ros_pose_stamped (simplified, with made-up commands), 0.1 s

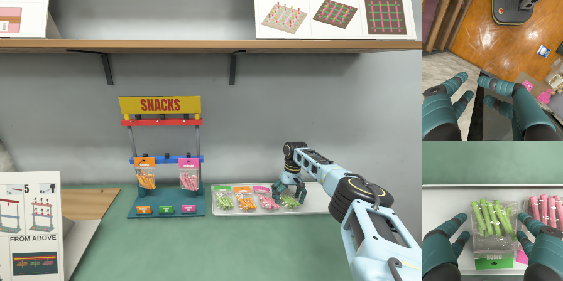R 420 -642 22, -9 6 -99, 53 85 0, 84, tips 18 -50 131, 19 50 131, -19 51 131, -19 -50 131. L 301 522 207, -10 -1 -100, -100 1 10, 18, tips 19 -15 116, 19 -49 131, -19 -43 131, -19 -7 118. Base. Head -34 24. Camera 129 -52 549, 76 -51 -41, -56 -83 0
right_pose: {position: {x: 0.4202, y: -0.6422, z: 0.0222}, orientation: {x: -0.275, y: -0.960, z: -0.015, w: 0.050}}
right_gripper: {position: 0.0841}
right_thumb: {thumb_x: 0.0185, thumb_y: -0.0501, thumb_z: 0.1308}
right_index: {index_x: 0.0186, index_y: 0.0502, index_z: 0.1309}
right_middle: {middle_x: -0.0186, middle_y: 0.0505, middle_z: 0.1310}
right_ring: {ring_x: -0.0186, ring_y: -0.0499, ring_z: 0.1312}
left_pose: {position: {x: 0.3006, y: 0.5216, z: 0.2073}, orientation: {x: 0.702, y: -0.710, z: -0.031, w: 0.038}}
left_gripper: {position: 0.0181}
left_thumb: {thumb_x: 0.0186, thumb_y: -0.0145, thumb_z: 0.1158}
left_index: {index_x: 0.0186, index_y: -0.0488, index_z: 0.1313}
left_middle: {middle_x: -0.0186, middle_y: -0.0425, middle_z: 0.1310}
left_ring: {ring_x: -0.0186, ring_y: -0.0074, ring_z: 0.1182}
base: {forward: 0.0000, left: 0.0000, turn_left: 0.000}
head: {pan: -0.594, tilt: 0.420}

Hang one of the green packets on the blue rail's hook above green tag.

right_pose: {position: {x: 0.4202, y: -0.6422, z: 0.0219}, orientation: {x: -0.275, y: -0.960, z: -0.014, w: 0.050}}
right_gripper: {position: 0.0843}
right_thumb: {thumb_x: 0.0185, thumb_y: -0.0502, thumb_z: 0.1308}
right_index: {index_x: 0.0186, index_y: 0.0505, index_z: 0.1309}
right_middle: {middle_x: -0.0186, middle_y: 0.0506, middle_z: 0.1310}
right_ring: {ring_x: -0.0186, ring_y: -0.0500, ring_z: 0.1311}
left_pose: {position: {x: 0.3006, y: 0.5217, z: 0.2073}, orientation: {x: 0.702, y: -0.710, z: -0.030, w: 0.038}}
left_thumb: {thumb_x: 0.0186, thumb_y: -0.0143, thumb_z: 0.1165}
left_index: {index_x: 0.0186, index_y: -0.0484, index_z: 0.1317}
left_middle: {middle_x: -0.0186, middle_y: -0.0429, middle_z: 0.1317}
left_ring: {ring_x: -0.0186, ring_y: -0.0073, ring_z: 0.1182}
head: {pan: -0.592, tilt: 0.421}
